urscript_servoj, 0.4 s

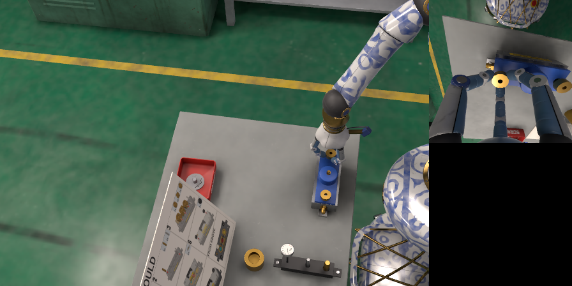R joints 64 46 58 132 -66 41 -26, 381 -83 78, -1 0 -100, 35 94 0, 23, tips 0 -21 146, 18 10 146, -16 9 146. Torso joints 582. Base. Camera 417 793 1558, 17 -50 -85, -98 -19 -9
servoj([1.1197, 0.8004, 1.0079, 2.3105, -1.1584, 0.7212, -0.4497])
rq_move(213)
set_thumb([0.000, -0.021, 0.146])
set_index([0.018, 0.010, 0.146])
set_middle([-0.016, 0.009, 0.146])
set_torso([0.582])
set_base([0.000, 0.000, 0.0000])

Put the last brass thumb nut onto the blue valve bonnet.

servoj([1.1090, 0.8074, 0.9937, 2.3092, -1.1726, 0.7145, -0.4378])
rq_move(240)
set_thumb([0.000, -0.014, 0.143])
set_index([0.011, 0.005, 0.142])
set_middle([-0.009, 0.004, 0.143])
